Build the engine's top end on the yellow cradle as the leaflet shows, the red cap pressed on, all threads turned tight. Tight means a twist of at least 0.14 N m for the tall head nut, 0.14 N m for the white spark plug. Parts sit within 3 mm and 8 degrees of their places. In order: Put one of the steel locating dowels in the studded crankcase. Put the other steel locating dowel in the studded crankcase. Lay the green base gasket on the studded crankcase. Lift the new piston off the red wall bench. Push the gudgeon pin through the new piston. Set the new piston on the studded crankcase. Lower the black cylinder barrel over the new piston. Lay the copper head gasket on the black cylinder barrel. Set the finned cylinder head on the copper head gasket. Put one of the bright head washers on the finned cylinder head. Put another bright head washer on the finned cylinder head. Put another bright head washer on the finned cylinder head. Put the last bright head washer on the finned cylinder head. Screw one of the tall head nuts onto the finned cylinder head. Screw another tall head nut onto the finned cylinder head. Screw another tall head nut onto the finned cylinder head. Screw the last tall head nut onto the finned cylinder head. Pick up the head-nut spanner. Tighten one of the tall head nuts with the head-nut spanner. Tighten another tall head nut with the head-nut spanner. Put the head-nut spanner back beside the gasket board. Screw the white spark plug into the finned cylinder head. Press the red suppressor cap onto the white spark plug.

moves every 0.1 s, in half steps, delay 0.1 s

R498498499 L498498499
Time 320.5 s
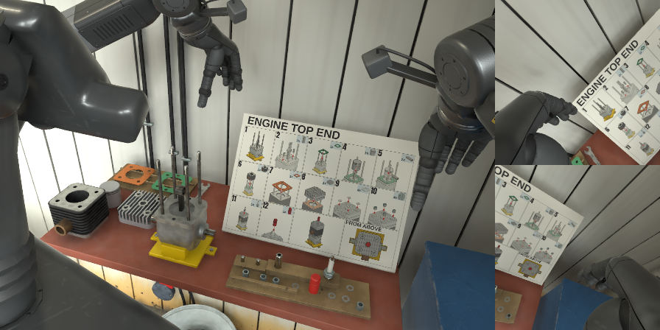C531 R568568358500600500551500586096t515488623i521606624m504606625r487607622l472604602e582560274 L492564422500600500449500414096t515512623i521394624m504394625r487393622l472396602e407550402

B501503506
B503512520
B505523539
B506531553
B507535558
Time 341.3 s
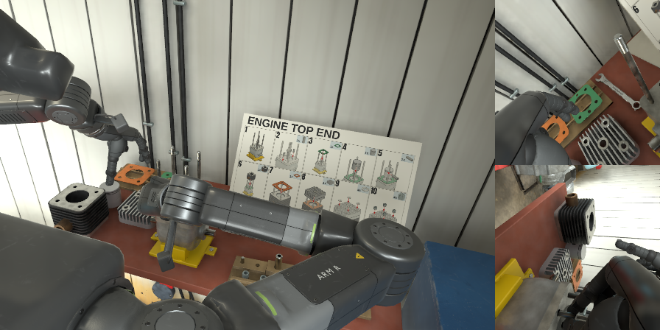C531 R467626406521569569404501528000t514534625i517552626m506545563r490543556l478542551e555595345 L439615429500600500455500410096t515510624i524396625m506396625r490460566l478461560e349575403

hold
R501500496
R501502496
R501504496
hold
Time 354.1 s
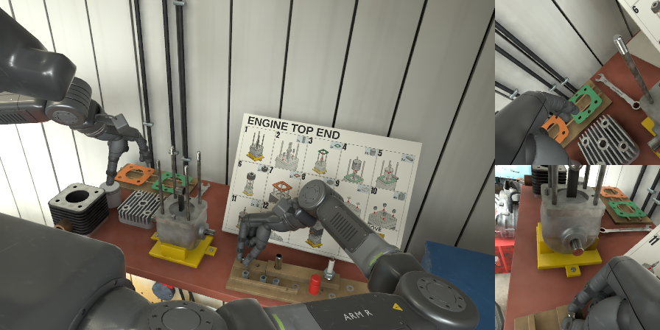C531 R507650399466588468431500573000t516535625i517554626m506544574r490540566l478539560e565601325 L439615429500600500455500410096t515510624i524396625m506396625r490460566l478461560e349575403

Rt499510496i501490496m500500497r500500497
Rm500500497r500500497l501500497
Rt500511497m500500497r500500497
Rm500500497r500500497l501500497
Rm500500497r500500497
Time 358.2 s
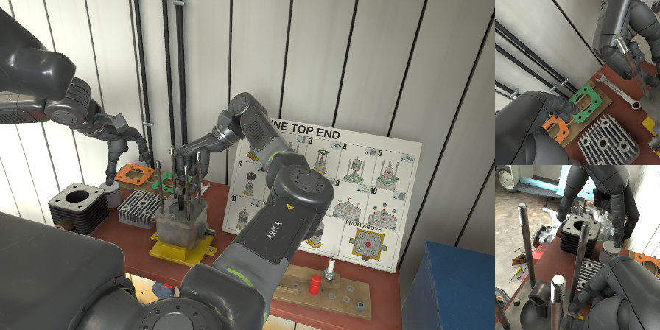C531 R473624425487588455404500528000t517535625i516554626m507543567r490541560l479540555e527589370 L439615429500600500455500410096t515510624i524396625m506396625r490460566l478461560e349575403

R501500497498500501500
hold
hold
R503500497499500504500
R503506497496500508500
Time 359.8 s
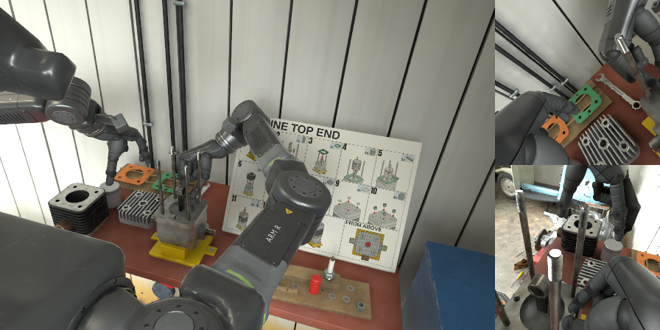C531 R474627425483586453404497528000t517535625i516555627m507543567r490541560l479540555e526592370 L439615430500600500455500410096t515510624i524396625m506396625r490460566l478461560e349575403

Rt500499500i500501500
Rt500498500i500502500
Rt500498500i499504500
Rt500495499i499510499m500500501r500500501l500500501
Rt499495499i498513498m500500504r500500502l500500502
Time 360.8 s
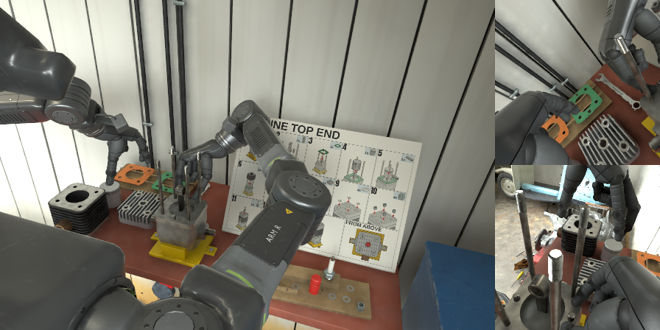C531 R474627425483586453404497528008t516530624i515563626m507543574r490541565l478540558e526592370 L439615429500600500455500410096t515510624i524396625m506396625r490460566l478461560e349575403

Rr500500502l501500501
R499498498r500499501
R499492498t499501500r500499501
R500486500t498500500l500499501
R501474502502500499500t499500500
R504466505503500497500
R516460509513500494500t501500500e503466501
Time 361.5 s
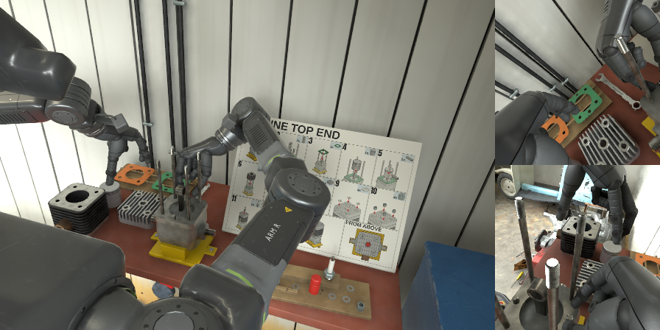C531 R474623426484587453404497528007t514531624i515562625m507543574r490540566l479539560e525589370 L439615430500600500455500410096t515510624i524396625m506396625r490460566l478461560e349575403

R529462511520500491500e517464494
R537468510522500490500
R534476507519500493500
R525482506515500495500
R516488503509500497500
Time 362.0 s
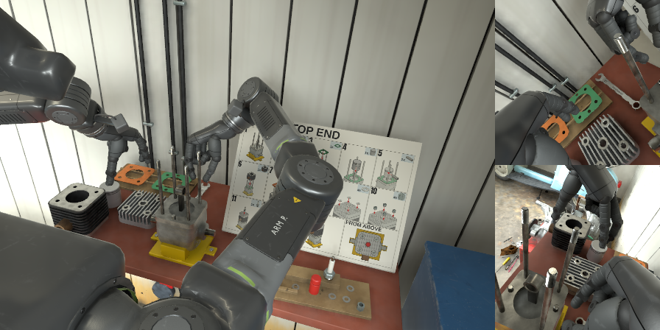C531 R481616429490594466404500528007t515531624i515562625m507543574r490540566l479539560e530583368 L439615429500600500455500410096t515510624i524396625m506396625r490460566l478461560e349575403

R508494499
R503496497502500499500
hold
hold
R506500494501506497500t500497500i500503500 L502502506
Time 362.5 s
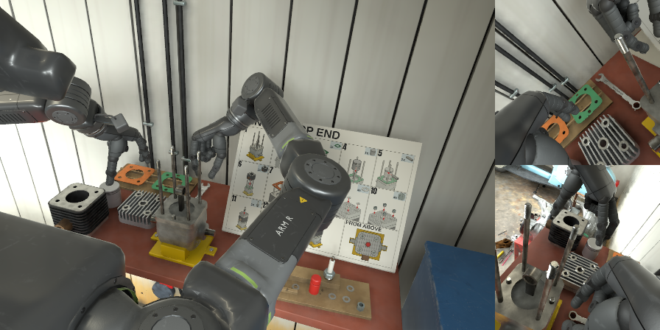C531 R483615430491595471404500528007t515531624i515562625m507543574r490540566l479539560e531582367 L439615430500600500456500410096t515510624i524396625m506396625r490460566l478461560e349575403

R514504487504512494500t500494500i500506500 L506510517500498500500
R526510476509520488500 L513522536500496500500
R533514467511526483500 L520530550500494500500
R536514464513530483500 L524540568502492499500
R536516462515530482500e564488440 L526546580502490499500e542520517
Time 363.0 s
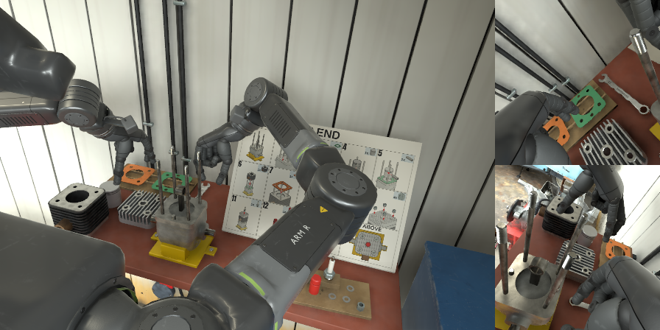C531 R489618425497597478410507543015t515526624i516568625m507543574r490540566l479539560e545583357 L441620438500600500458500409096t515510624i524396625m506396625r490460566l478461560e354579405

R534516465515532482500 L526552586502490499500e548522517
R534516465513532483500 L526550586502490499500e552524516
R534514465513530483500 L525552584502490499500e554528515
R534516465512530481500 L525550583504490499500e558526514
R534516465512532481500 L524544574504492499500
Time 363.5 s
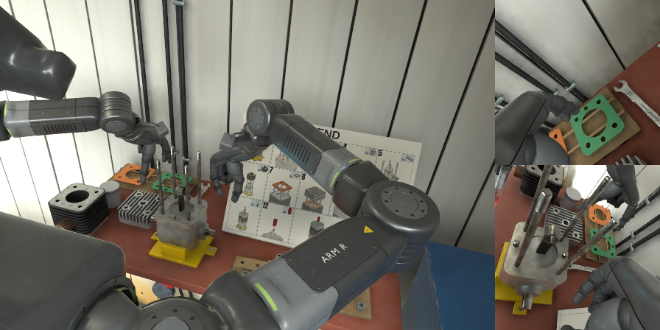C531 R498623417508599490428513568015t515525624i516568625m507543574r490540566l479539560e558579342 L448634461500600500467500406096t515510624i524396625m506396625r490460566l478461560e367585410

R534514465515532482500 L520534563502492499500
R534516465512530481500 L513524544502494499500
R533516467512530481500 L507512525
R533516467512532481500 L502506512
R534518465512532481500
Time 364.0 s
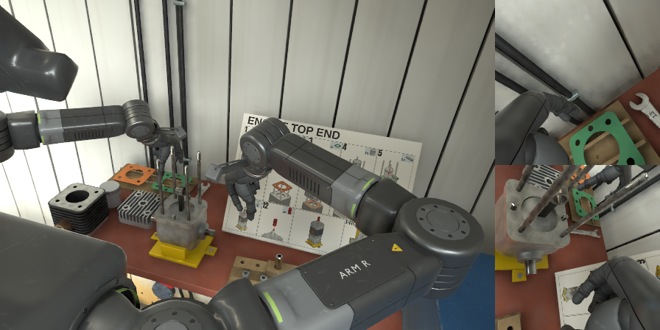C531 R508628409523597497452514587015t515525624i516568625m507543574r490540566l479539560e564578332 L452642474500600501471501404096t515510624i524396625m506396625r490460566l478461560e376589411

R533516467513532483500
R533518467514532480500
R533518467514532480500
R533518467512530481500
R533518467512530481500
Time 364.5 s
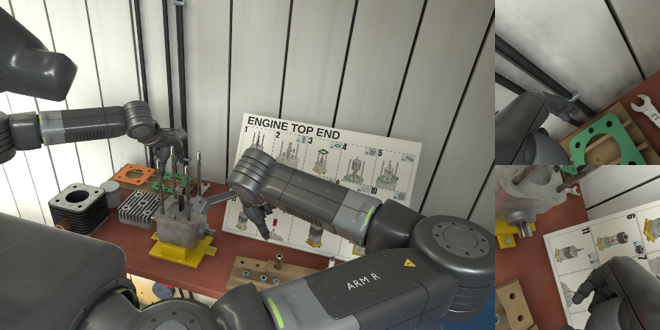C531 R517632401537593500478508597015t515525624i516568625m507543574r490540566l479539560e566579327 L453642474500600501471501404096t515510624i524396625m506396625r490460566l478461560e376589411

R532518470511530482500
R525512474510524486500e499504503
R516506484507516489500
R507502491
hold
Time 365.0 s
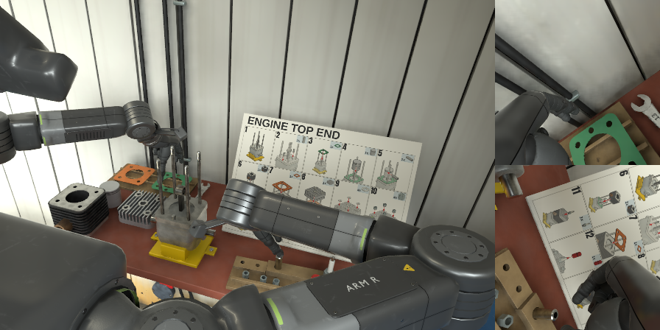C531 R525636394550587499502500600015t515525624i516568625m507543574r490540566l479539560e566582327 L453642474500600501471501404096t515510624i524396625m506396625r490460566l478461560e376589411

hold
hold
L499508498
L497520499
L497536499500498500500
L497544499
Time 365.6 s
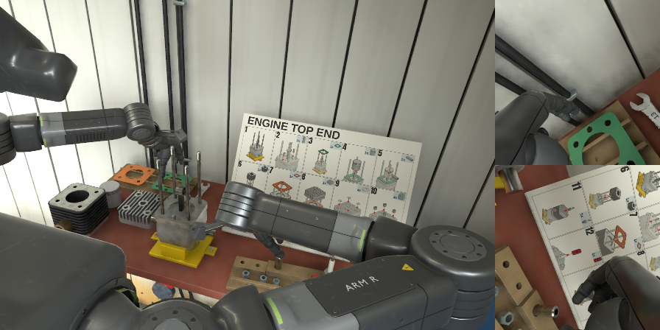C531 R526636394550587499502500600015t515525624i516568625m507543574r490540566l479539560e566582327 L452644474500600501471501404096t515510624i524396625m506396625r490460566l478461560e376590411

L499536496
L499522498
hold
L499500498
hold
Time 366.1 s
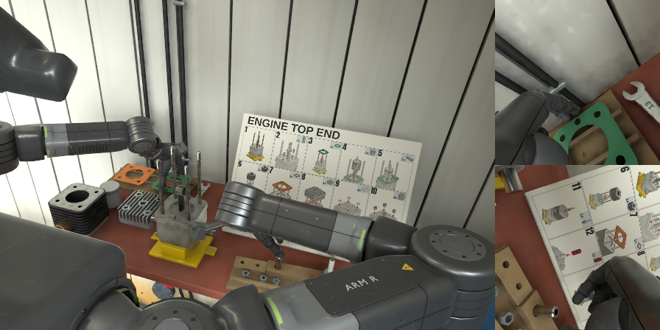C531 R526636394550587499502500600015t515525624i516568625m507543574r490540566l479539560e566582327 L452652474500600501472501404096t515510624i524396625m506396625r490460566l478461560e377594410

Lt500493501i500507501m500505500
hold
Lt500494500i500506500m500505500
Lt500499500i500501500m501500500
Lt500494501i500502500m500502500r500500498l501500498
Lt500494502i500502501r500500497l501500497
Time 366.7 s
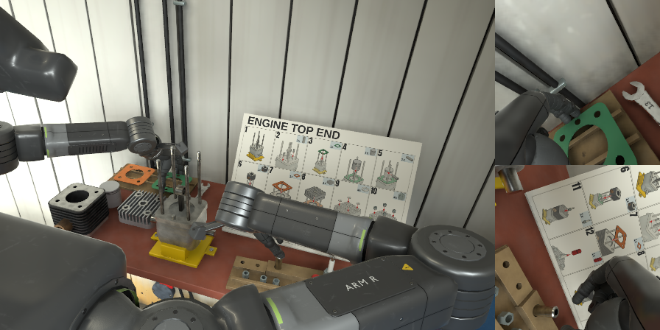C531 R526636394550587499502500600015t515525624i516568625m507543574r490540566l479539560e566582327 L452652474500600501472501404092t515507624i524401625m506400625r490460566l478461560e377594410

Lt500493501i500504501m500503500
Lr500500497l500500498
Ll500499498
Lm500503500r500499498
hold
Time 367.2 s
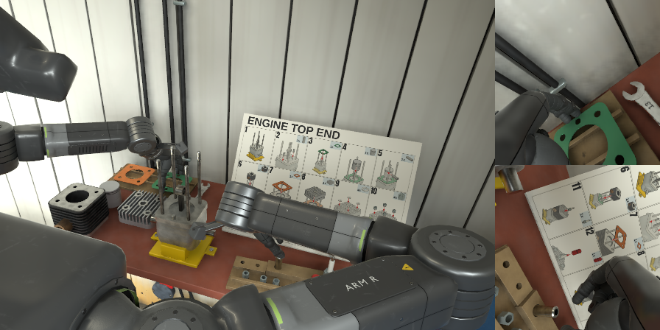C531 R526636394550587499502500600015t515525624i516568625m507543574r490540566l479539560e566582327 L452652474500600501472501404090t515506624i524401625m506400625r490460562l479460556e377594410

hold
hold
hold
L497500499
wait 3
L497496499
L497494499
L497492499t501494502i499504501r500500499
L499490498
L499484498
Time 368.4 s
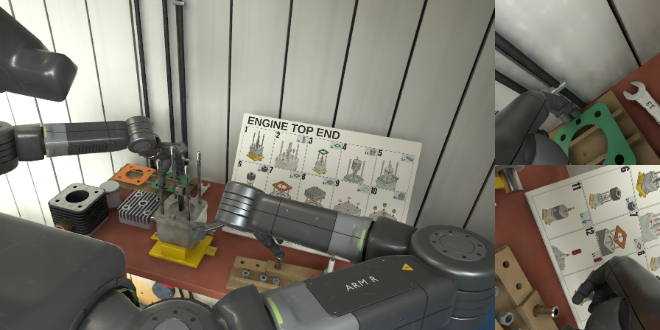C531 R526636394550587499502500600015t515525624i516568625m507543574r490540566l479539560e566582327 L452651474500600501472501404089t515505624i524402625m506401625r490459561l479460555e376594410

L499478498t500497500m500501500e501484502
L499472498
L499474496
L497482499t499500499i500502499m500505500r500501506l500501504
Lt499498499
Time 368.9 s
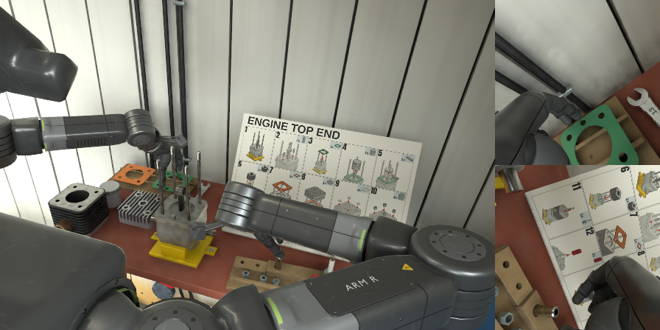C531 R526636394550587499502500600015t515525624i516568625m507543574r490540566l479539560e566582327 L452647474500600501472501404081t516500625i523405626m506403625r490459561l479460555e376591411

Li500502499m500505500
Lt500496500i501504500m500505500
Lt500495500i501505500m500505500
Lt500495500i500506500m500505500
Lt500495500i500505500m500505500
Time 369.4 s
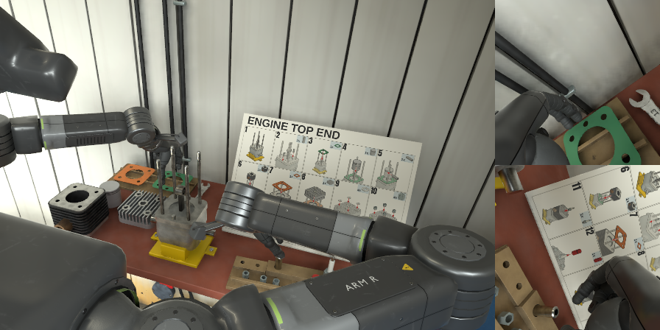C531 R526636394550587499502500600015t515525624i516568625m507543574r490540566l479539560e566582327 L452646474500600501472501404070t515496624i524410625m506411625r490460566l479461559e376591411

Lt500502500i500498500m500497500
L499492498t500509500i500491500m500490500
L499484498t500515500i500486500m500485500
L499480498t500514499i500486499m500486500
L497480499
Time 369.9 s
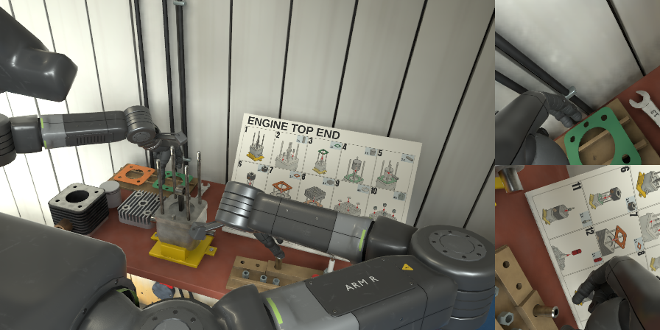C531 R526636394550587499502500600015t515525624i516568625m507543574r490540566l479539560e566582327 L452644474500600501472501404087t515504625i524402625m506402625r490460566l479461559e376590411

L497486499i500497500
hold
hold
hold
L500508500
